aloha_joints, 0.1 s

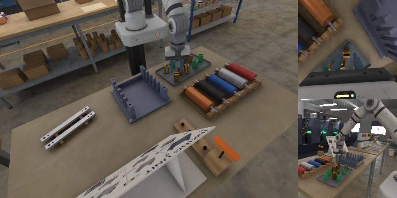R joints -4 41 98 0 42 25, 620 37 82, -1 0 -100, -36 -93 0, 35. Torso joints 568. Base. Camera 1176 -272 552, -66 17 -73, 35 93 -9
[-0.066, 0.708, 1.710, -0.002, 0.730, 0.440, 0.32, 0.568, 0.000, 0.000, 0.000]

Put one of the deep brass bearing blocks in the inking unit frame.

[-0.068, 0.712, 1.712, -0.002, 0.724, 0.451, 0.32, 0.568, 0.000, 0.000, 0.000]
